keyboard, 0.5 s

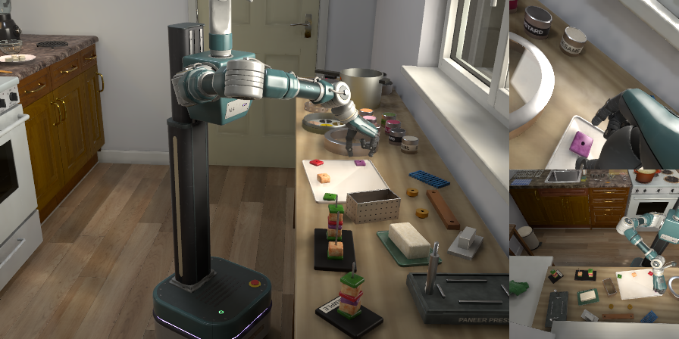R 336 597 1582, -1 99 11, 100 0 6, 30, tips 15 15 124, 15 78 126, 6 43 74, -10 40 66, -21 39 60. Base. Camera 1500, 0 38 92, 100 -1 0

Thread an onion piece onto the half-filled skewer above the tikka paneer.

> a2 f24
